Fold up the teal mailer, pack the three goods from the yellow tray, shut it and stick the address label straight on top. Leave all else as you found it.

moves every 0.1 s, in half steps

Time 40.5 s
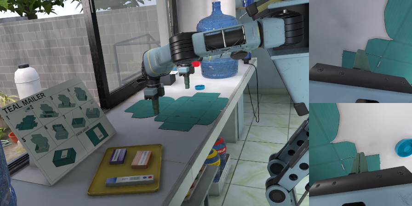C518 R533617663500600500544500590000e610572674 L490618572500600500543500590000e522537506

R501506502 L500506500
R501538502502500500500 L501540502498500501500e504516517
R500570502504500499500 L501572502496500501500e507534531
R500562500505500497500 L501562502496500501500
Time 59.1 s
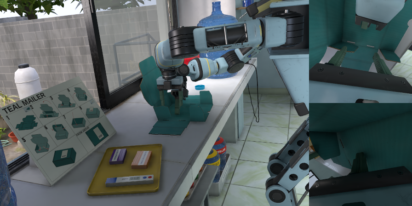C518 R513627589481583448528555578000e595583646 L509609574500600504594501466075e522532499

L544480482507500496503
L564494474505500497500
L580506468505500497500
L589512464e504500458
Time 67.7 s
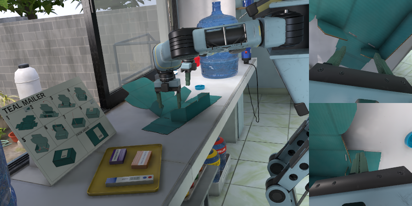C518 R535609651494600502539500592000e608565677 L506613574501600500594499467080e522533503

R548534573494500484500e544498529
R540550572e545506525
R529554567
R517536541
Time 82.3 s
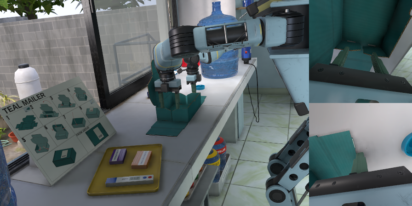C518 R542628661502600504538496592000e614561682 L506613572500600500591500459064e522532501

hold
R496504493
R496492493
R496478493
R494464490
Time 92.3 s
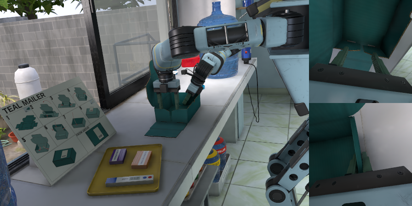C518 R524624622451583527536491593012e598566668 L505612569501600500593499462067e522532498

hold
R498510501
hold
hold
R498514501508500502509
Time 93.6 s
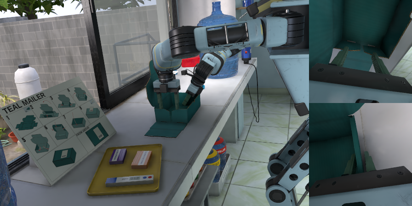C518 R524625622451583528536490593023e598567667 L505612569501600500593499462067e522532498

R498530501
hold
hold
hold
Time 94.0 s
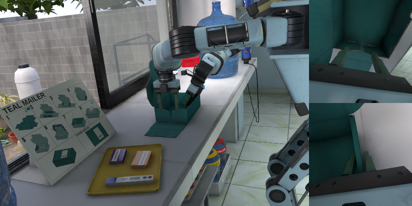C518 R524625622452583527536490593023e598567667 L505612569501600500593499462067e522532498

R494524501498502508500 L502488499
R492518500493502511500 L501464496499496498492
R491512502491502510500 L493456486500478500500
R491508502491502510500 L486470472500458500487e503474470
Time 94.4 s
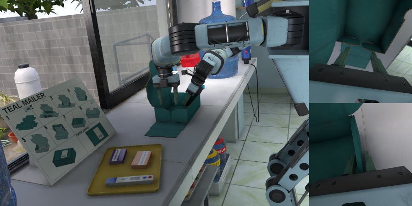C518 R524625621450584522536497593023e600567669 L505606567501600499595499468059e522529495

L483486459500438500500e503484462
L481496450500424500486e505490456
L481506444500418500500e505498452
L476500445500416502487e506496456
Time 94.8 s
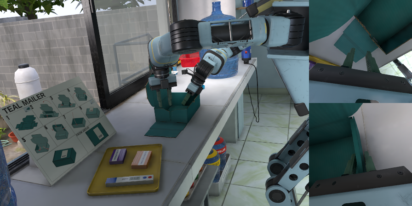C518 R523625622448583521537500593023e601568669 L500604555501600500596499529025e523526486

L481504444498416500500e508498457
L480502446500416500489e510496457
L480508446500420502500e509500461
R497512503 L480514446500426502494e512500460
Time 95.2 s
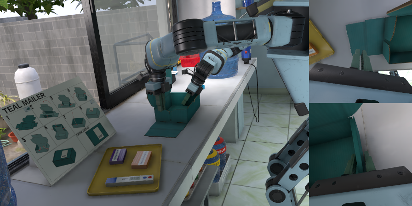C518 R523625622448583521537500593023e601568669 L496605543500600500561500579000e525526477

L480528446500440500500
L480542446500458500500
L480566448498476500500
L480570454
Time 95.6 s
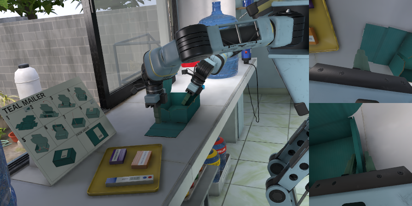C518 R523625622448583521537500593023e601567669 L492616532500600500537500593000e527530470

L489548470500498500500
hold
L498502500
hold
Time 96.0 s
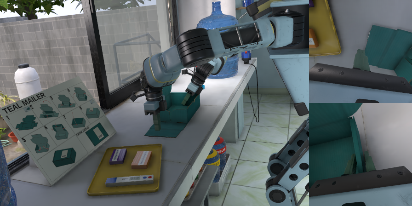C518 R523625622448583521537500593023e601567669 L491619529500600500537500593000e527533469

R497512503500500502490 L498508501
L498536501498500500500
R495512505501500502486 L495562503496500501500e491524527
L497554505496500501500
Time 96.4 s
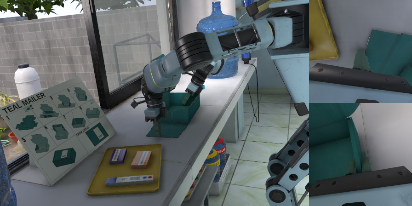C518 R523625622448583521537500593009e601567669 L490628529500600498537502593000e526536472

L498526508495500503500
L505510514
R495512503501500502497 L507506520
L506506518
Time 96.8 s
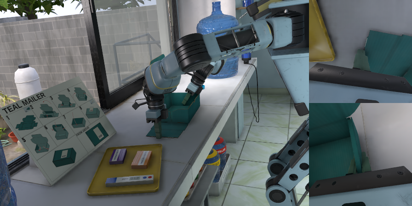C518 R523625622448583521537499593009e601567669 L491629531498600496536505593000e525537475

hold
R493512502
hold
L505504514
L505492514
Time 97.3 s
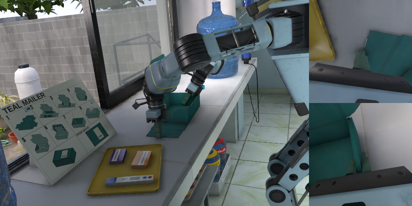C518 R523625622448583521536499593009e601567669 L491629531498600495536505593000e525537475

L505478514
R496512499499502504500 L504466515
R496512499 L507462520
L510462527
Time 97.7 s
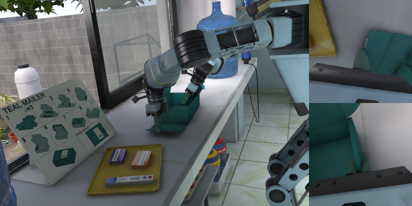C518 R523625622448583521536499593009e601567670 L491622533498600495536505593000e525534474

L512462534
L515466539e494480515
L516474543e493484521
L518482545e495488521
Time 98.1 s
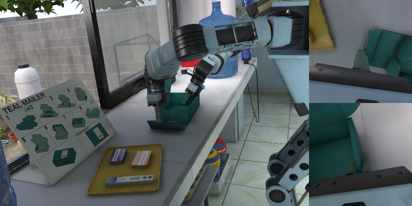C518 R523625622448583521536499593009e601567670 L494614539498600495536505593000e525530476

L516490543
L513500530
L504506507
L493498478505502497500
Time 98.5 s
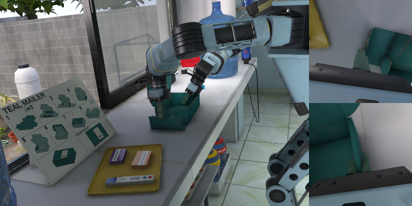C518 R523625622448583521536499593009e601567669 L495612543498600497537504593000e524528479

L483490453507502496500
L476512439
L477546441504500499500
L486580464507500496500
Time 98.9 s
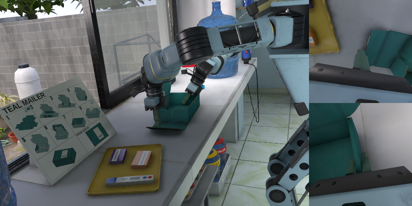C518 R523625622448583521536499593009e601567669 L491618531500600501537499593000e527531470

L495588488514500493500e502544499
L504560515516500494500
L512520536518500494500
L514498545520500495500
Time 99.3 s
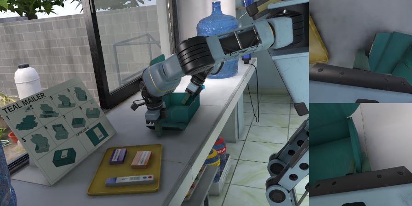C518 R523625622448583521536499593009e601567669 L492628535506599514537485592000e527538470

L516492545520500493500
L516486545516500494500
L515482541512500495500
L513476538
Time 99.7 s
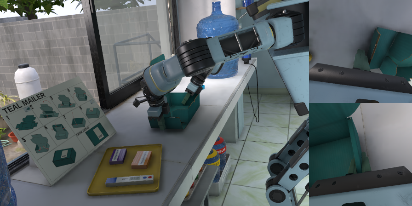C518 R523625622448583521536499593009e601567669 L496624544510597524535474590000e527540470

L512470534e492480515
L511462531498500501500
L509460531495500503500
L512458536496500507500
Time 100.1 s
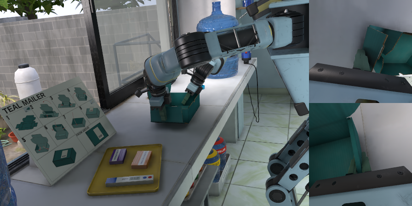C518 R523625622448583521537499593009e601567669 L498616550508597522536477590000e526535473

L513458540497500512500
L515462547496500516500
L518466554494500517500
L520474560491500518500e487470552
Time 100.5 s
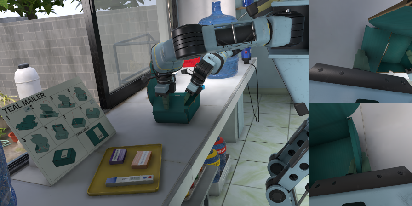C518 R523625622448583521537499593009e601567669 L502607561496598518538485591000e524529478

L522480563491498518500e487472563
L520486560492498517500e491480564
L518492554494498515500e494486560
L510498533496498509500
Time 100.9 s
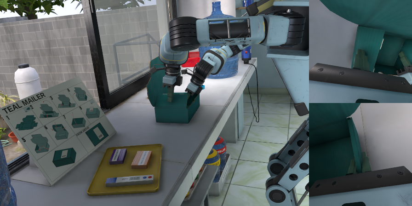C518 R523625622448583521537499593009e601567669 L507605573483598513538494592000e522524492

L505504514499500504500
hold
L498502500
L498502500500500500519
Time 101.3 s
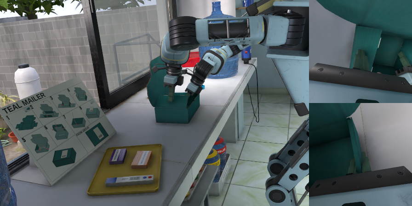C518 R523625622448583521537499593009e601567670 L507605573482598513538495592000e522524494

L499504498500498502500
L498506493499498504538
L498506493499498506500
L498506493496496507529
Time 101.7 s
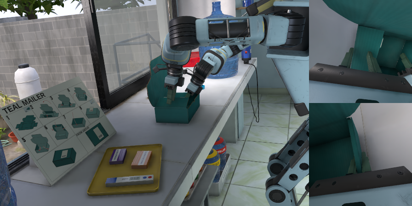C518 R523625622448583521537499593009e601567670 L507605572478597511536497593045e522524493

L499506494496496507500
L497508495498498508500
L495524497503498515500
L492538500506500524500
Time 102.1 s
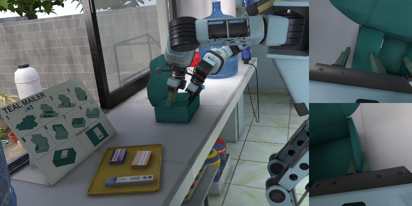C518 R523625622448583521537499593009e601567669 L507607571471595511535500594056e522525494

L491544502508500527500
L491544504510500527500
L491544504510500527500e500536508
L491542502508500527489e501536513
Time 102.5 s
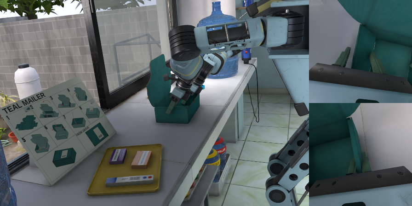C518 R523625622448583521537499593009e601567669 L505616572452586518534500594056e522532495

L492530498498502518500
L495520488487500509478
L493512486484500506500
L493512486482500506489
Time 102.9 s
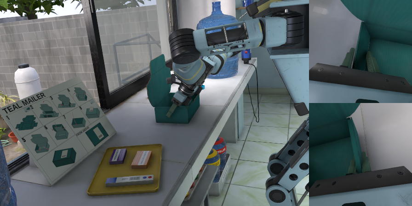C518 R523625622448583521536500593009e601567669 L504621571443581513535510593031e522535499

L494514484480500505500
L493516486482500506494
L495524488491498502500
L496532493503498497495
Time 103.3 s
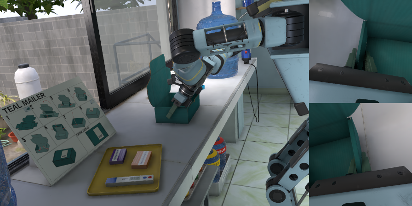C518 R523625622448583521536500593009e601567669 L504623569441580507534517592022e522535502

L497540495510500494500e500520490
L499540498510500494500
L499532496
L497528495
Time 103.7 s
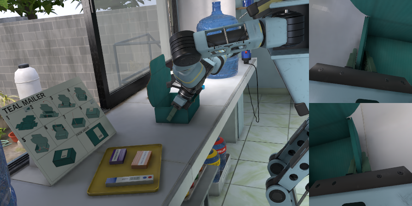C518 R523625622448583521536500593009e601567669 L504625569444582511534510593021e522537499

L497520497
L497512497501502502490
L494510499501502504490
L496510501501502504491
